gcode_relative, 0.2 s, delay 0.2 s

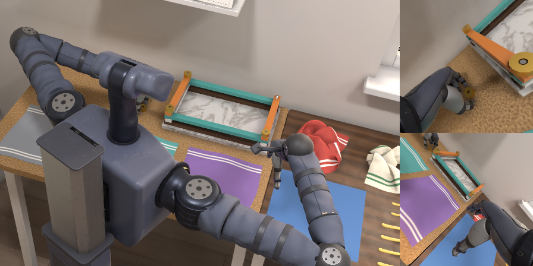R 405 -245 932, 0 0 -100, 74 67 0, 96, tips 15 -12 123, 21 106 124, 4 106 125, -13 107 122, -28 104 102. L 455 316 797, 0 0 -100, -95 -32 0, 23, tips 15 -20 124, 15 -73 125, 6 -44 74, -10 -40 66, -21 -39 60. Base. Camera -675 -733 2144, 59 42 -69, 63 -77 8

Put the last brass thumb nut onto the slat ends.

T2 G91 G1 X0.0 Y0.0 Z0.0 A0.0 B0.0 C0.0 S19.2
T2 M100 (thumb) 0.1 -5.2 0.0
T2 M100 (index) 0.2 4.2 0.0
